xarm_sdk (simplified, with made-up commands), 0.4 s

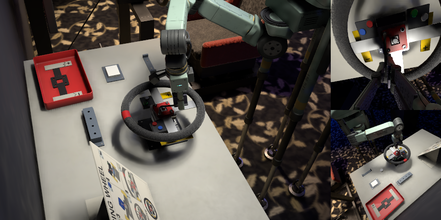R 671 190 1006, -15 3 -99, -23 -97 1, 4. Base. Camera 1033 967 1844, -26 -65 -71, -94 33 4
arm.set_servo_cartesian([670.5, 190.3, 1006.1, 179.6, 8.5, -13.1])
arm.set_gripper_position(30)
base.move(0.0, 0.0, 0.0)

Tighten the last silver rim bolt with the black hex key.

arm.set_servo_cartesian([673.7, 202.6, 1006.1, 180.2, 8.5, -20.9])
arm.set_gripper_position(0)
base.move(0.1, 0.0, 0.0)
